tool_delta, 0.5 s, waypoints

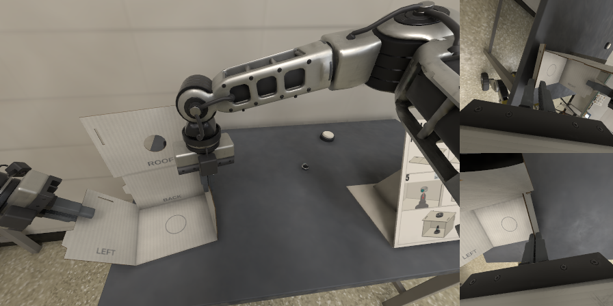R -51 333 284, 0 100 0, 95 0 30, 1. L -312 361 223, 60 78 19, 74 -63 23, 10. Base. Head -17 40. Camera 465, 0 64 77, 100 0 0

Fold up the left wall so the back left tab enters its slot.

R500500502500501500499 L500552512547500500499 B500500500
